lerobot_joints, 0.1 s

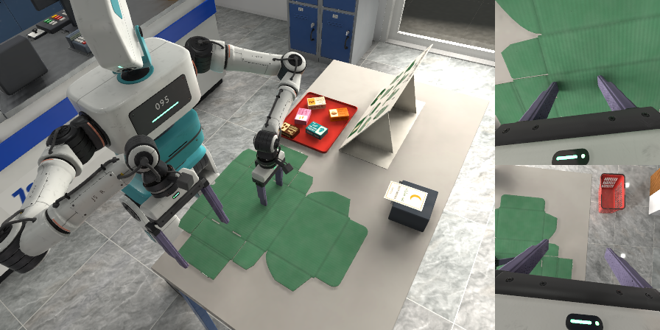R joints 98 50 -74 118 85 -99 66, 468 -202 1101, 38 0 -93, 0 -100 0, 128. L joints 67 43 -94 115 66 -80 78, 367 162 795, 0 0 -100, 6 -100 0, 90. Torso joints 385. Base. Camera 868 -392 1818, -48 45 -75, 77 63 -12
{"right_j1.pos": 98.2, "right_j2.pos": 49.8, "right_j3.pos": -73.6, "right_j4.pos": 117.7, "right_j5.pos": 84.8, "right_j6.pos": -99.0, "right_j7.pos": 66.0, "right_grip.pos": 100, "left_j1.pos": 66.8, "left_j2.pos": 43.5, "left_j3.pos": -93.5, "left_j4.pos": 114.7, "left_j5.pos": 66.2, "left_j6.pos": -79.8, "left_j7.pos": 77.6, "left_grip.pos": 70, "t1.pos": 385.0, "forward.pos": 0.0, "left.pos": 0.0, "turn_left.pos": 0.0}

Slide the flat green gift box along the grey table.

{"right_j1.pos": 98.2, "right_j2.pos": 49.6, "right_j3.pos": -73.7, "right_j4.pos": 117.3, "right_j5.pos": 84.8, "right_j6.pos": -99.0, "right_j7.pos": 65.8, "right_grip.pos": 100, "left_j1.pos": 66.2, "left_j2.pos": 43.2, "left_j3.pos": -94.1, "left_j4.pos": 113.7, "left_j5.pos": 65.5, "left_j6.pos": -79.0, "left_j7.pos": 77.4, "left_grip.pos": 70, "t1.pos": 384.0, "forward.pos": -0.1, "left.pos": 0.0, "turn_left.pos": 0.0}
